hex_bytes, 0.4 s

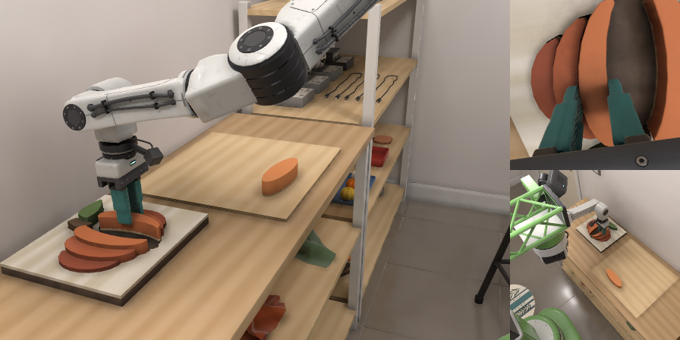R -253 484 933, 4 100 -2, -38 0 -92, 28. Base. Camera 540, -1 39 92, 100 2 0

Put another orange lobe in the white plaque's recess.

7FA7E583D8037877FBFFF800800800
